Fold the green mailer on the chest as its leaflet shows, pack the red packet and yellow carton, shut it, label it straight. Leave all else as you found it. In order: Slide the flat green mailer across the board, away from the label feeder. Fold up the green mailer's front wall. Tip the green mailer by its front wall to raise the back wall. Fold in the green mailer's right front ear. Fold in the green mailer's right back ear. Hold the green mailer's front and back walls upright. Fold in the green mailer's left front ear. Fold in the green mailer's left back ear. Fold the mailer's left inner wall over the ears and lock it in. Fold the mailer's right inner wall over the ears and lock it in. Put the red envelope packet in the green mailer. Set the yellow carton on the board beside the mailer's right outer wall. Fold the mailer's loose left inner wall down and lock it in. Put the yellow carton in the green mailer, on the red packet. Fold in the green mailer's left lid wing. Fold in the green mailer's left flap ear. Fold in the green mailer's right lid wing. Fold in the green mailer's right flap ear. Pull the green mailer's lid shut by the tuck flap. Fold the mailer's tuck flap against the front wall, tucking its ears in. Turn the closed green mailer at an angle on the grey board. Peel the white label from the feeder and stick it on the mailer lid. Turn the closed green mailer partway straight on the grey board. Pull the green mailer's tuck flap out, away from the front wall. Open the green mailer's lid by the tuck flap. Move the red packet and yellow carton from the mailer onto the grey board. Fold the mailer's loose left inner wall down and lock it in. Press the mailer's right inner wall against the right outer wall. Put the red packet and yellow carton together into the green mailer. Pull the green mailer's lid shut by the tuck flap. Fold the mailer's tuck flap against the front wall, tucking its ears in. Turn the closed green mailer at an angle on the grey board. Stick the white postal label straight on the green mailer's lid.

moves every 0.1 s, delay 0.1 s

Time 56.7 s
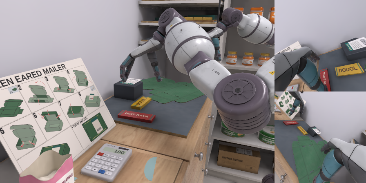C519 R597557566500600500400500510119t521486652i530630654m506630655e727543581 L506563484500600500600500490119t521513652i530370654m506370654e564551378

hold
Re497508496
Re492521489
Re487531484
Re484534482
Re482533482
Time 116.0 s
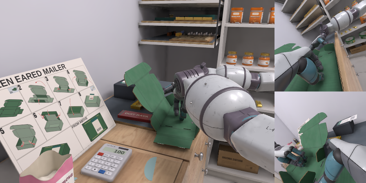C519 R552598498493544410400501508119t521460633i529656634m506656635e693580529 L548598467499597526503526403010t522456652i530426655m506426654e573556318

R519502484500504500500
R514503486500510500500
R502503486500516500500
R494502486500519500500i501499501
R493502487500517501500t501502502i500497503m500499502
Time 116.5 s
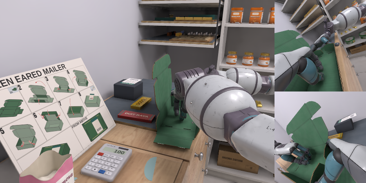C519 R556598491478544413403501525119t519458631i530656634m506656635e707583525 L548598467499597526503526403010t522456652i530426655m506426654e573556318

R494502488500512501500t504500500i500495505m500496505
R495503491t505500500i500495504 Lt500522504
R494503495i500494505m500495505
R494503496500505500500t505501501i501496503m500497502 Lt502519503
R495502497t504508507i500493503m500496501 Lt502518503
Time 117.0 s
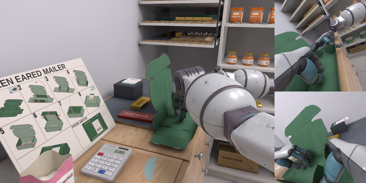C519 R556597490469544416406500535119t517455629i529650640m506651641e710584523 L548597467499597524502524403015t519461654i530426655m506426654e572555318

Rt504517512i500487505m500493501 Lt503518503
R495502497t505522515i500484506m500491502 Lt503517503
R495502498t505524514i500486506m500491504 Lt503517503
R494503498t505517510i501492504m500495503 Lt504516503
R494503498t505509505i501498502m500499502 Lt504516502
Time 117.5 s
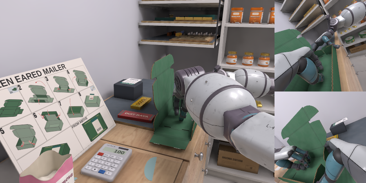C519 R556596491468543416406500535119t516469640i529633647m506640644e711583524 L548597467498597524502524403014t520460654i530426655m506426654e572555318

R494503499t505505502i501503500m500502501 Lt504515502
R494502501t503502501i500498502m500498503 Lt505515502
Rt502506504i500494504m500495504
Rt503510505m500494504
Rt504513505i500494503m500494503
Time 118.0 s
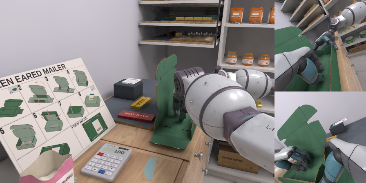C519 R556596490466543417407500538119t517475645i529631650m506637648e712584522 L547598466499597524502525403013t521459653i530426655m506426654e572555318

Rt505515505i500494503m500494503 Lt504515503
Rt505515504i500491503m500495502 Lt504514503
Ri500489504m500496502
Rt504513504i500486505
Rt504514504m500497501 Lt505513503
